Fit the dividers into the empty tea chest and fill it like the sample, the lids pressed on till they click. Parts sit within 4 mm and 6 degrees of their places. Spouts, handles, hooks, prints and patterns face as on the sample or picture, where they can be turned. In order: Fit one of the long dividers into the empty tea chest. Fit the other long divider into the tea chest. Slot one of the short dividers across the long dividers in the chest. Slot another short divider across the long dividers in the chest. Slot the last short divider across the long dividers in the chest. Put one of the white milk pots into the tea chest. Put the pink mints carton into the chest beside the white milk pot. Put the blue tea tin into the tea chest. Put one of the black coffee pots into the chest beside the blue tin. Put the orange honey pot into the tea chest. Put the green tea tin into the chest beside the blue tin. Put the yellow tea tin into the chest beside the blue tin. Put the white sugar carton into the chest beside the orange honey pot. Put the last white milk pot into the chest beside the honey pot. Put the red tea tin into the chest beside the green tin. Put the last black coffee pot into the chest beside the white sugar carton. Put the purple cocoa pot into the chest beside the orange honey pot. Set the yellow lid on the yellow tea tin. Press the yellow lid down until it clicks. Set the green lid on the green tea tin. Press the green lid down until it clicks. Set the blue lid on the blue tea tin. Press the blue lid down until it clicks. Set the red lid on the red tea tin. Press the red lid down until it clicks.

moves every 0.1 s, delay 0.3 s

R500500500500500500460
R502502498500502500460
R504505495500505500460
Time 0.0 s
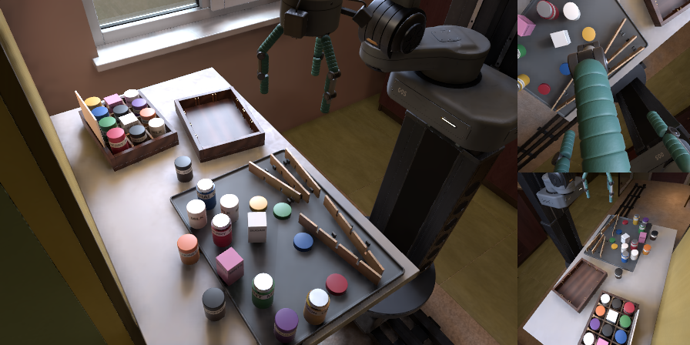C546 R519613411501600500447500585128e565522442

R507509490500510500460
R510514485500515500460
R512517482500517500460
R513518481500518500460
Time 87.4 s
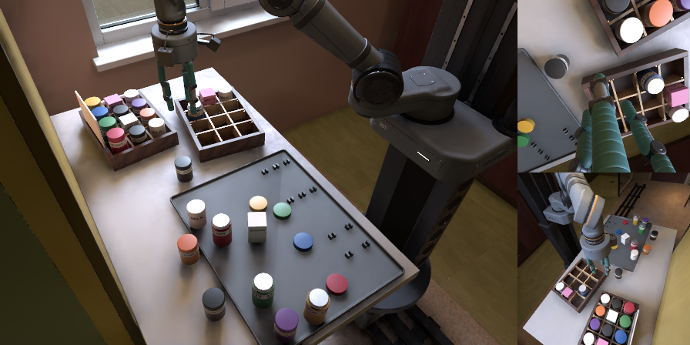C546 R451654457501600500425501566053e509577448

R498539473500493500500
R499539484499496500500e496515487
R499529493499498501500
R499517498
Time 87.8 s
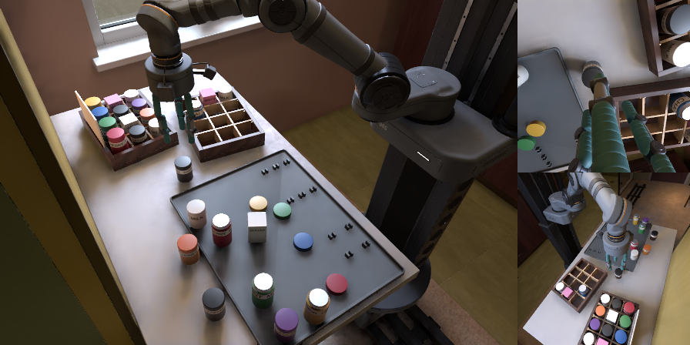C546 R450665436501600500413501550053e508580437

hold
hold
hold
hold
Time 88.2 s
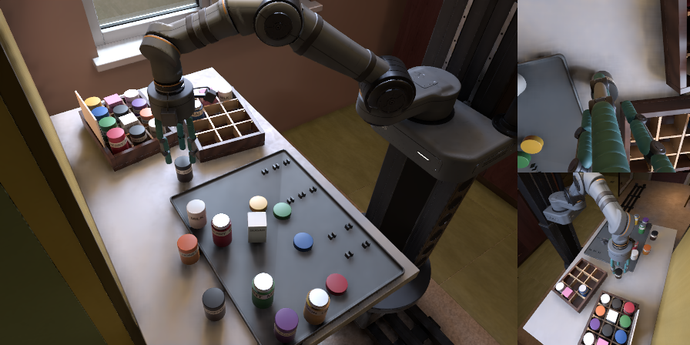C546 R450676432501600500412501547053e506585433

R500505501
R501511501
R500516500
R500518499
R500516500
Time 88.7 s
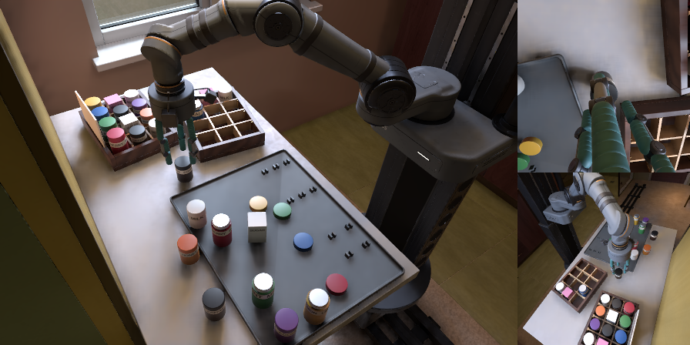C546 R450678433501600500412501547053e506585433

R500511500
R500505500500500500500
hold
hold
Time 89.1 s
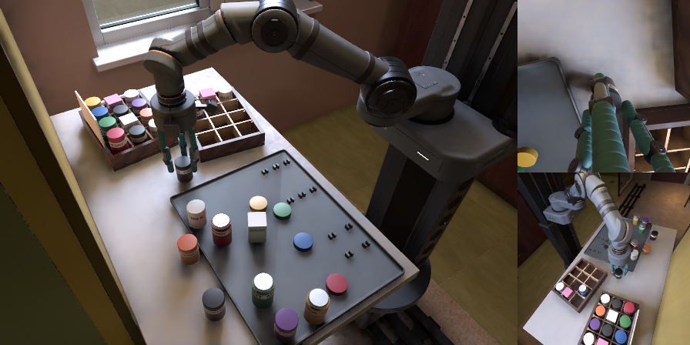C546 R450685433501600500412501547053e505588433

R500500501500500500486
hold
R500500500
hold
hold
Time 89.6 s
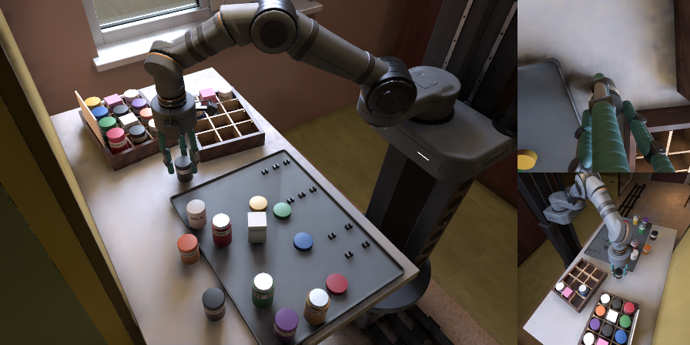C546 R450685433501600500412501547053e504589433

hold
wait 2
R500490501
R500479502500501500500
R502464507500504500500
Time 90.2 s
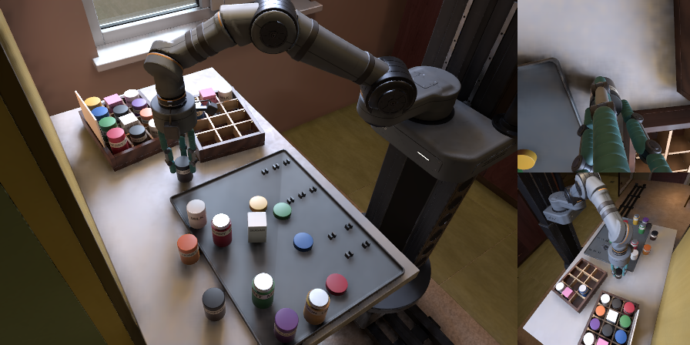C546 R450685433501600500412501547043e504589433

R504455513500507500500
R506454523500512500500
R509461531500516499500
R510472536500519499500
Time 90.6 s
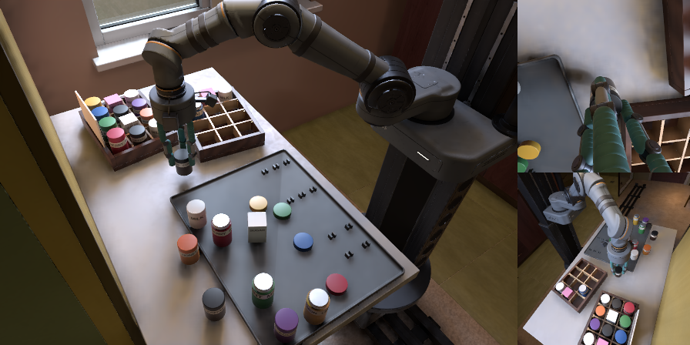C546 R450677434501600500413501549043e506585433

R510482537500519499500
R510489537500520500500
R510493537500519500500
R509496537500519500500
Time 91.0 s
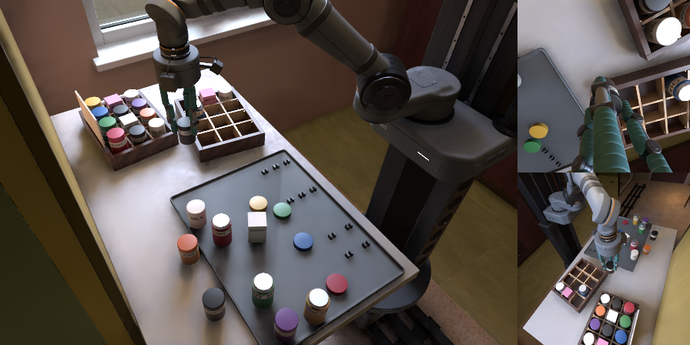C546 R453662444501600500423501564043e511577440

R510499537500520499500
R510500536500519499500
R510500537501519500500
R510500537501519500500
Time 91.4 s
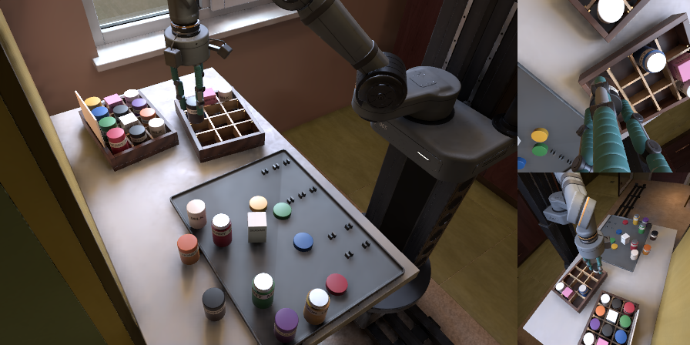C546 R457657460500600499445501583043e514574449

R509501536501519500500e501505517
R509504536500519500500
R509508533500518500500
R506516524501512500500
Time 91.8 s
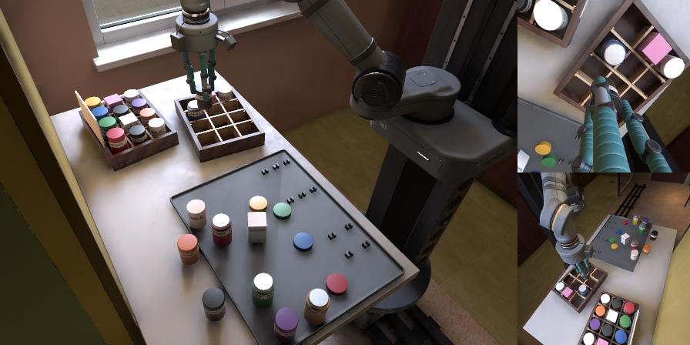C546 R462657477501600500474501597043e516574457

R503524513501506500500
R501526504
R500521500500501500500
R500511499
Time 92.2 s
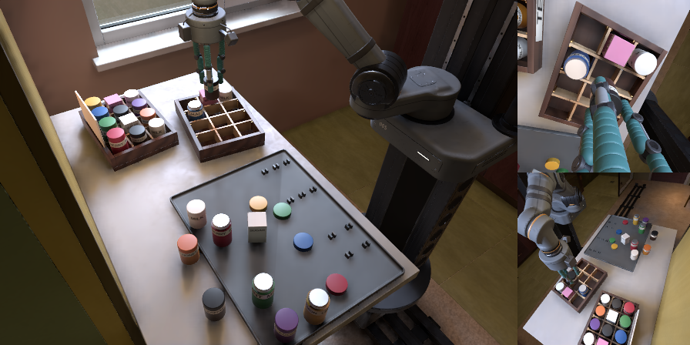C546 R465660490501600499498501600043e516576464

hold
hold
R500507501500499500500
R500516501499498501500
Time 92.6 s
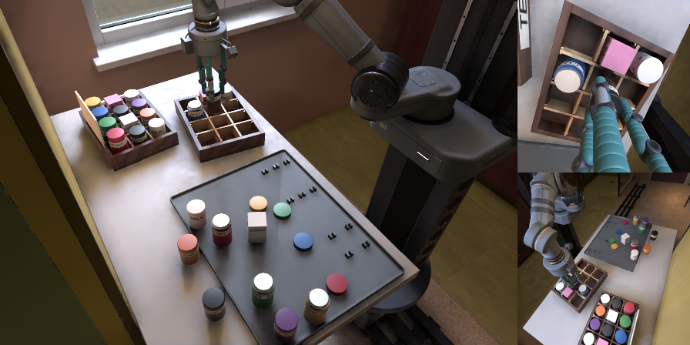C546 R466670492501600499502501600043e515580465

R500522501
R500523500
R500520499
R499513500
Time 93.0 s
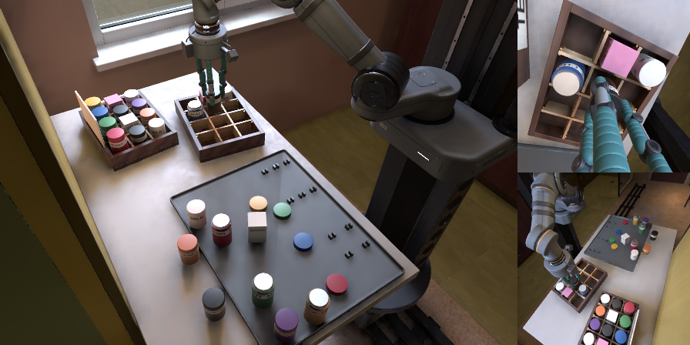C546 R466673492501600499500501600043e514581465

R500506500
hold
hold
R500501500500500499510
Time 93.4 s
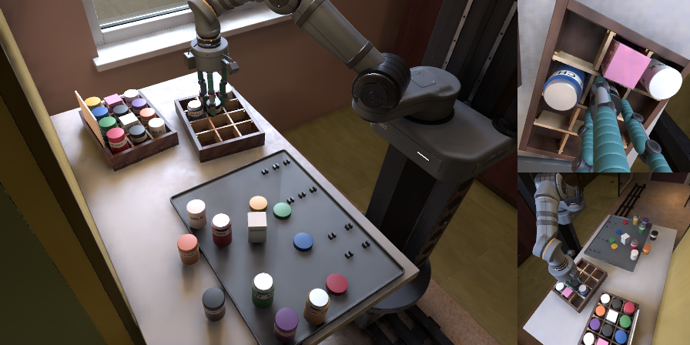C546 R465682492500600499500501600043e513585466

R500501500500500499506
hold
hold
R500494500
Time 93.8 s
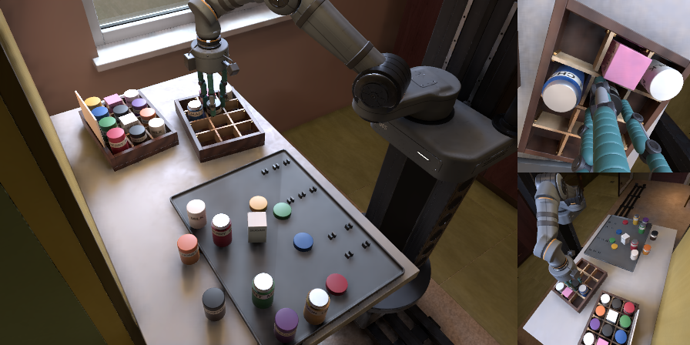C546 R465682492501600499500501600043e513585466

R500485500
R500477499500500501506
R500472496
R500475484
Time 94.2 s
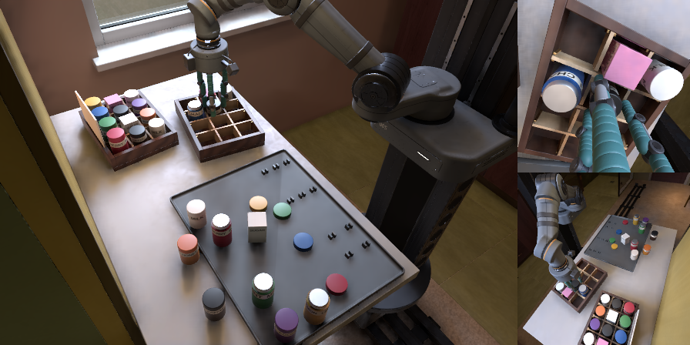C546 R466681492501600499500501600049e513585466

R498483467
R498491452500500499500
R498495445
R498496443
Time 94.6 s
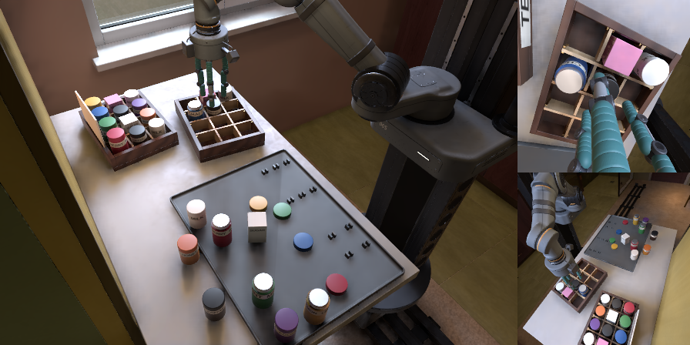C546 R465672491500600499500501600055e515579463

R498497444
R498499444e504501465
R497499444
R498499444500501500500
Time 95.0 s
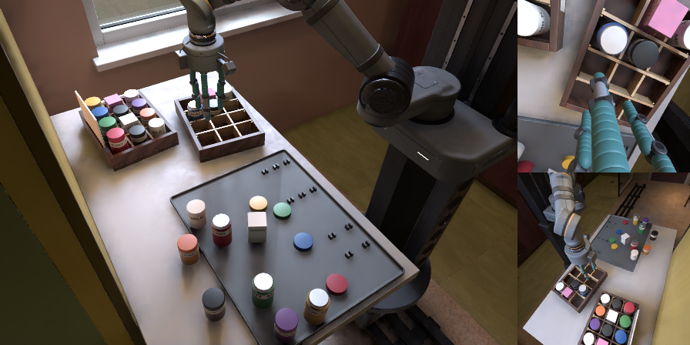C546 R464668467500600499500501600055e517575449

R498500445
R498500444
R497500444
R497501443
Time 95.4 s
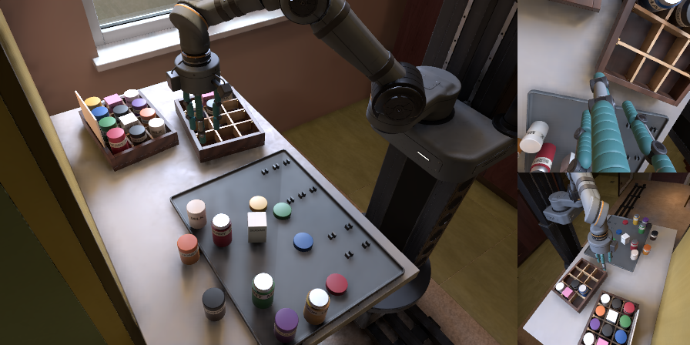C546 R464667443501600499501501600055e519575435

R498501443
R498501444
R498502444500500500500
R497503443
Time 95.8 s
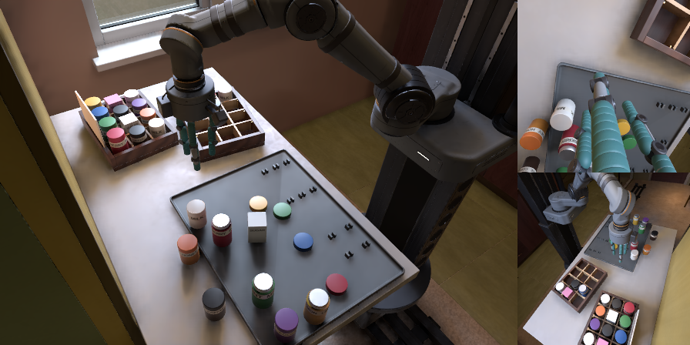C546 R463667419501600500501500600055e519577421

R497505444
R498508445
R498511447499501500500
R498514458
